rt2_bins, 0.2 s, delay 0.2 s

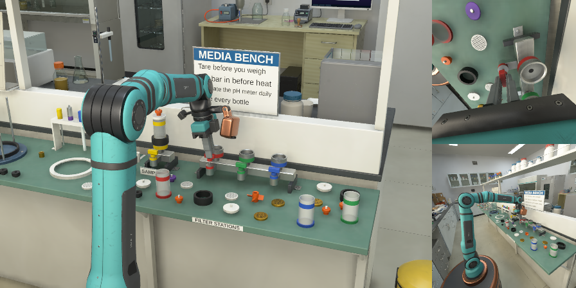R 696 -17 109, 0 -17 -98, 100 -3 0, 11. Camera -781 -561 796, 87 31 -38, 33 -94 -1

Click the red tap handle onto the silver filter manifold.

0 128 128 125 128 128 128 255
